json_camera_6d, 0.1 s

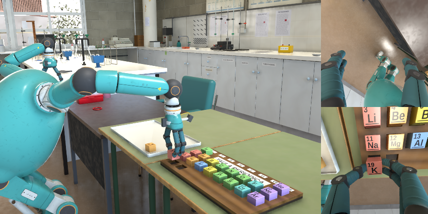R 49 164 1158, 3 97 24, 49 19 -85, 31, tips 0 -24 146, 12 23 147, -12 24 146. L -689 -163 1954, 1 97 23, 97 5 -25, 126, tips 0 75 145, 12 -74 147, -12 -74 147. Base. Camera 1251, -2 -97 -23
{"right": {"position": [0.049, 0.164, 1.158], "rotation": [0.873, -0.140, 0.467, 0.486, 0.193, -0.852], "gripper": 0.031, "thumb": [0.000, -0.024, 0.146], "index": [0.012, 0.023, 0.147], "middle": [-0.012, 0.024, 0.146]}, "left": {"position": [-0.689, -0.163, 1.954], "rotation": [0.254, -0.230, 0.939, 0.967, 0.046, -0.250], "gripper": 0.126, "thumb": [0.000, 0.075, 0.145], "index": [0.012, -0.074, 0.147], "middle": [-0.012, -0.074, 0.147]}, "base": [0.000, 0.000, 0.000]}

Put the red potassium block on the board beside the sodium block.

{"right": {"position": [0.050, 0.166, 1.158], "rotation": [0.874, -0.142, 0.466, 0.486, 0.191, -0.853], "gripper": 0.016, "thumb": [0.000, -0.020, 0.145], "index": [0.012, 0.019, 0.146], "middle": [-0.012, 0.021, 0.146]}, "left": {"position": [-0.689, -0.163, 1.954], "rotation": [0.254, -0.230, 0.939, 0.967, 0.047, -0.251], "gripper": 0.126, "thumb": [0.000, 0.075, 0.145], "index": [0.012, -0.074, 0.147], "middle": [-0.012, -0.074, 0.147]}, "base": [0.000, 0.000, 0.000]}
